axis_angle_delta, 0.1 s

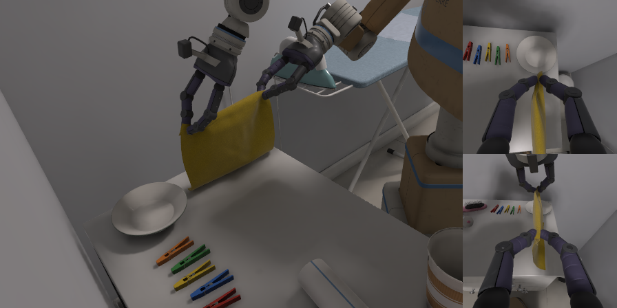R 435 114 1112, 67 63 -38, 69 -73 0, 0, tips 0 -12 148, 0 5 148. L 562 247 1116, 49 35 -80, 72 -68 14, 0, tips 0 7 147, 0 -9 148. Camera 342 819 1452, 21 -80 -56, -98 -16 -13

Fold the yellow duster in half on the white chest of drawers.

right position: -2.4 2.3 -3.0; rotation: -0.72 0.70 0.00 1.8; gripper: 0.0; thumb: 0.0 0.8 -0.3; index: 0.0 -1.0 -0.3
left position: -2.4 2.3 -3.1; rotation: 0.21 0.98 0.03 2.7; thumb: 0.0 -0.7 -0.3; index: 0.0 0.9 -0.3
